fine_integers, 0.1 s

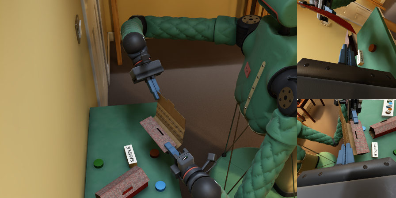R 572 146 218, -28 72 -63, 93 38 2, 0. L 564 313 131, 37 -93 0, -14 -6 -99, 0. Camera 719 1082 1008, -9 -76 -65, -99 15 -3
57227,14564,21759,-12983,-19419,-6371,26,56448,31349,13106,-5541,20418,-21053,24

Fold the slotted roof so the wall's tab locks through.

57268,14574,21715,-13118,-19222,-5937,46,57864,31909,15438,-7323,20569,-21906,23
